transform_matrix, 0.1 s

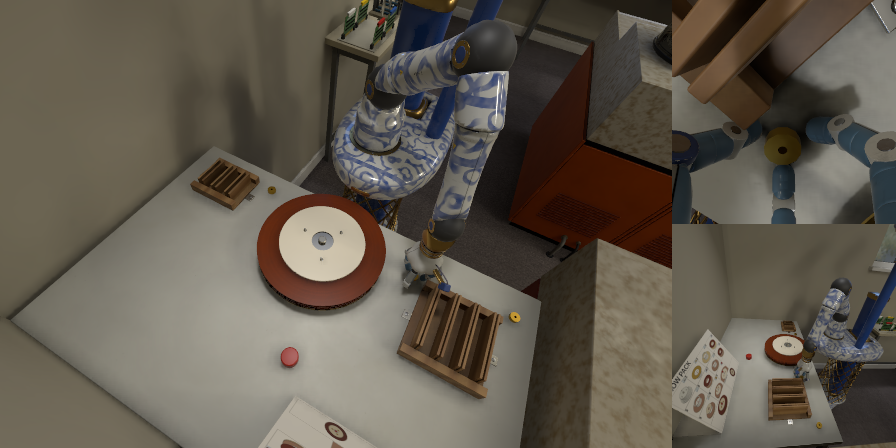R 348 276 15, 0 0 -100, 30 -96 0, 38, tips 0 -27 146, 23 14 147, -23 13 146. Base. Camera 819 199 810, -53 -20 -82, -46 88 8
matrix: 0.955 0.296 0.005 0.348 0.296 -0.955 0.003 0.276 0.005 -0.002 -1.000 0.015; gripper: 0.038; thumb: 0.000 -0.027 0.146; index: 0.023 0.014 0.147; middle: -0.023 0.013 0.146
base: 0.000 0.000 0.000

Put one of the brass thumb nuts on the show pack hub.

matrix: 0.954 0.299 0.005 0.348 0.299 -0.954 0.005 0.276 0.006 -0.003 -1.000 0.012; gripper: 0.036; thumb: 0.000 -0.024 0.146; index: 0.021 0.012 0.147; middle: -0.021 0.012 0.147
